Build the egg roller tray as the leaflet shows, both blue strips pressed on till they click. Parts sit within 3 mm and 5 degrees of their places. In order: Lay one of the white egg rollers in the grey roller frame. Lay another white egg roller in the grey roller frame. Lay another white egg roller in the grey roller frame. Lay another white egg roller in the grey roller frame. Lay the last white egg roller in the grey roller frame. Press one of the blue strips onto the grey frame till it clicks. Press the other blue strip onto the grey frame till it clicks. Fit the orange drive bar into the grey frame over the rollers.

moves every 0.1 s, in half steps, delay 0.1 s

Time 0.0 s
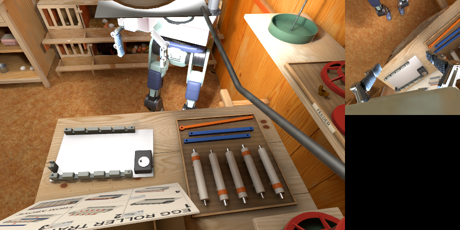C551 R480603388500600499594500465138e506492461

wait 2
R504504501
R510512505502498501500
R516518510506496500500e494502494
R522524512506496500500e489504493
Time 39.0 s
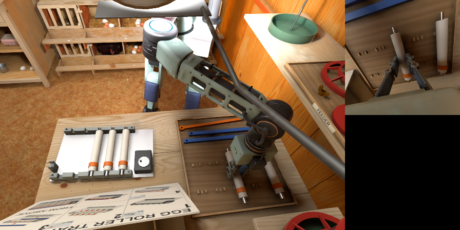C551 R559654315500600499599500512025e495577376

hold
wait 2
R500484500e501500498
R498468501
R490448503
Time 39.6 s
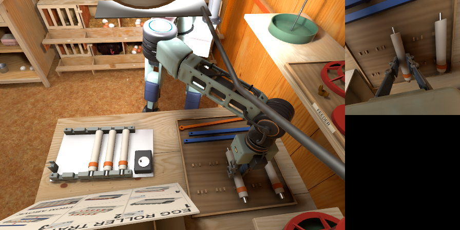C551 R559652315500600500599500512024e495577376

R476436510
R448448520e442474516
R420470531e419486523
R397486538e400492535
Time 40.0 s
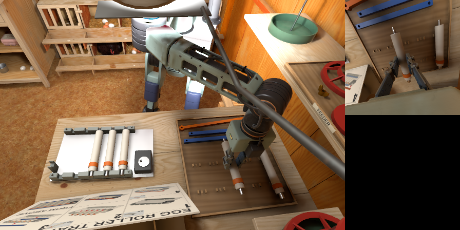C551 R550641318500600499599500513024e488571378

R385496541e395496545
R377500542e395498553
R378500537e405494558
R374502532502502501500e412496562
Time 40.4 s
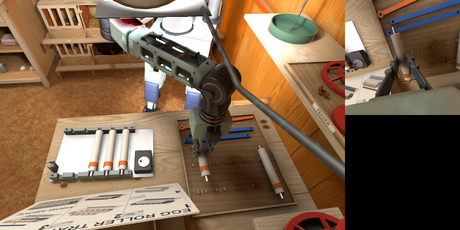C551 R525640327500600499599500512024e465570387

R374500526e421500564
R373498522e428500566
R374500518e441500560
R374500511501502502500e447502560
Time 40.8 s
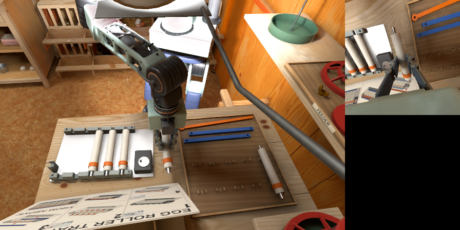C551 R498640332500600499599500512024e446569402

R373500508e456500555
R372502506500504500500e463504549
R371500502e469504543
R370500500501502502500e476500539
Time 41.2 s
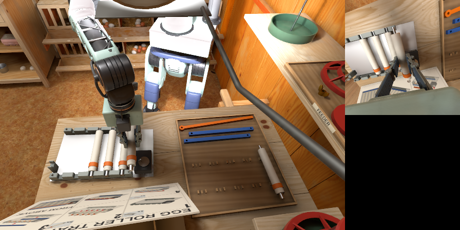C551 R470640334501600500600499509024e436570414

R370502500501502502500e482502531
R378500498501504502500e488504522
R385502500e492502515
R404514502499502502500e493510511
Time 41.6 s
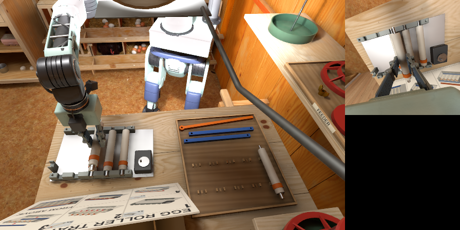C551 R442640333501600500600499507024e432571420

R427524501499502502500
R460528500
R489526499
R500516500
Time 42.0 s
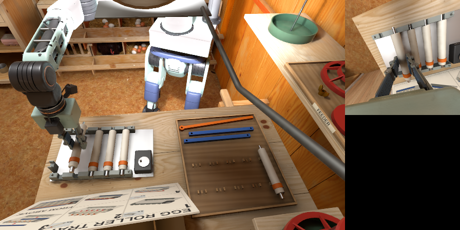C551 R429645334500600500600500507024e431573422

hold
hold
hold
hold
R502510499
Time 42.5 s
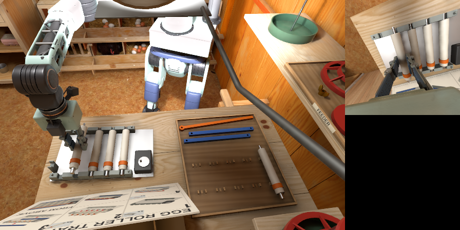C551 R429647334500600500600500507024e431574422

R502520499
R500526500
R500528500
R500524500e498518501
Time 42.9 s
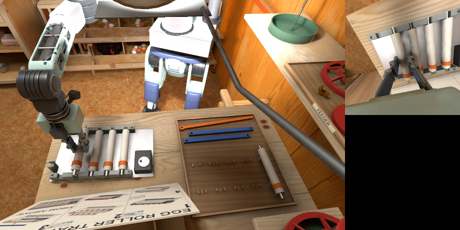C551 R429651334500600500600500507024e431576422

R500520500
hold
R500502500
hold
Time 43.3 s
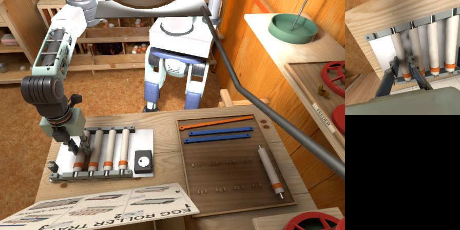C551 R429654334500600500600500507024e431578422

hold
R500500500500500500511
hold
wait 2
R500498500
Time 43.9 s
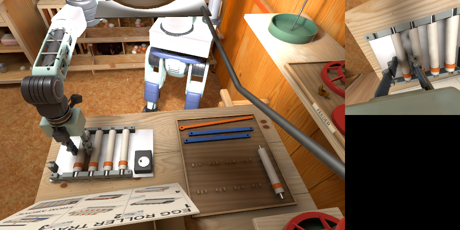C551 R429655334500600500600500507036e431578422

R500486500
R500472500
R504452499
R512442498500500500510e501474502
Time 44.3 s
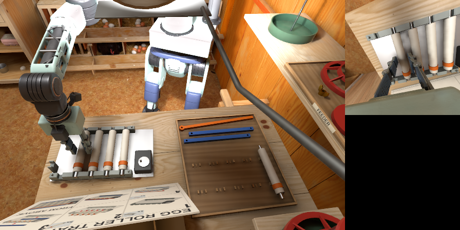C551 R429651334500600500600500507036e431577422

R539446497e503480495
R567466494
R595484490
R615494488e517492472
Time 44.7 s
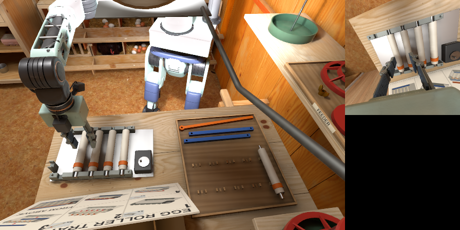C551 R437641333500600499600500507046e431571421

R624500487500498500500e520502464
R622500488e524498463
R624500487501498498500e529496460
R622500488e534500454
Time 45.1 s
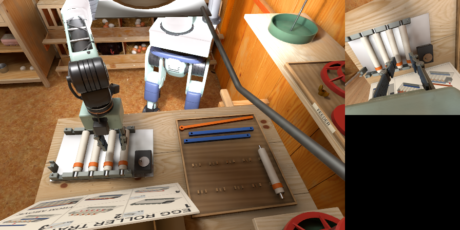C551 R463640331499600499600501507046e436570414

R622498488e539498450
R622500488499498498500e543502449
R620500488e549502447
R622500488e556500445
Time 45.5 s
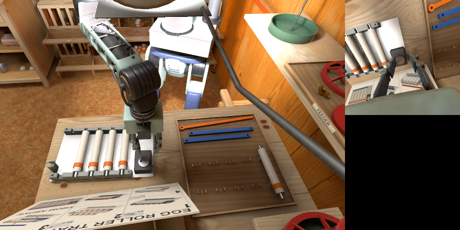C551 R490640328499600500600501508046e445570403

R622500488500498500500e563500445
R622500488e569500445
R620500488e574500448
R622500488499498498500e579502451
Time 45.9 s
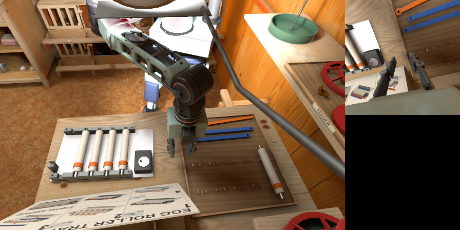C551 R516640326499600500600501509046e459569391

R624500487e586504453
R620500488e590500458
R620500488e593504463
R624500487498498499500e601506467
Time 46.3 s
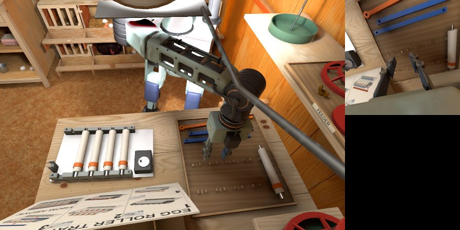C551 R543640323499600501599501510046e478570381

R622502488e603502475
R620502488e607502482
R614500488e609506487
R601504490500498500500e602506498
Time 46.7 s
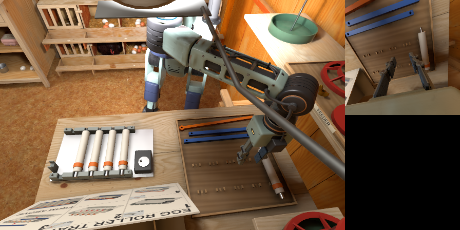C551 R570640321500600500599500511046e501570375

R577510491e582512502
R553516494
R526522496
R508522498
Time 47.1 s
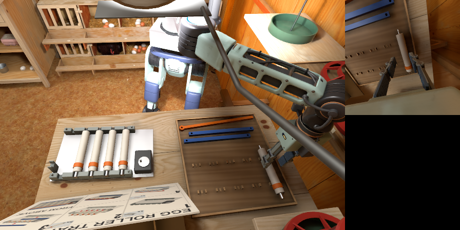C551 R587642319499600501599501512046e521573375

R499514498498500499500
hold
hold
hold
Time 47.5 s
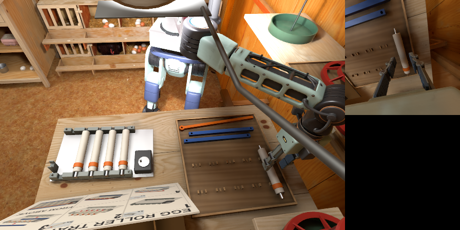C551 R588645319500600500599500512046e521574375

hold
R500508500
R500520500
R500532500
R500538500
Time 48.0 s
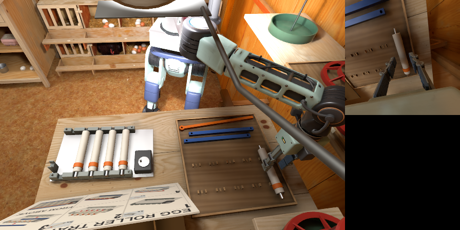C551 R588647319500600500599500512046e521575375

R500532500
R500522500
hold
hold
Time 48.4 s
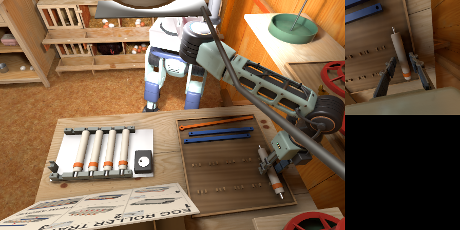C551 R588654319500600500599500512046e521578375

hold
hold
R500500500500500500474
hold
hold
